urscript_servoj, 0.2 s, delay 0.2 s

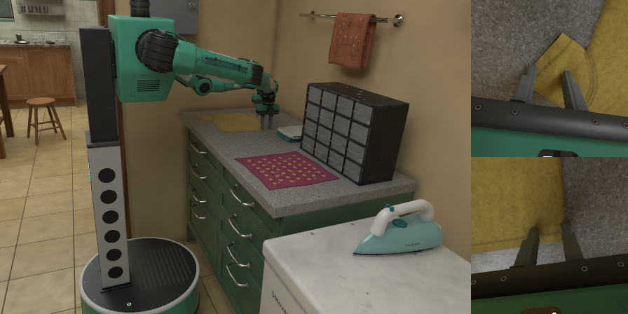R joints 76 -10 -103 39 -91 73 -35, 689 104 924, 0 0 -100, 100 -6 0, 31. L joints 53 9 -8 43 12 -95 -95, 772 326 924, 1 -1 -100, -100 6 -1, 36. Torso joints 781. Base. Camera -186 -1489 1485, 38 85 -38, 92 -39 5
servoj([1.3289, -0.1774, -1.7928, 0.6846, -1.5854, 1.2710, -0.6154]) # right
rq_move(183) # right
servoj([0.9229, 0.1646, -0.1389, 0.7561, 0.2164, -1.6614, -1.6528]) # left
rq_move(172) # left
set_torso([0.781])
set_base([0.000, 0.000, 0.0000])

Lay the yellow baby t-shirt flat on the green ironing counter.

servoj([1.3284, -0.1653, -1.7988, 0.7156, -1.5945, 1.2600, -0.5938]) # right
rq_move(205) # right
servoj([0.9065, 0.1668, -0.1397, 0.7782, 0.2153, -1.6670, -1.6495]) # left
rq_move(198) # left
set_base([0.000, 0.000, 0.0005])
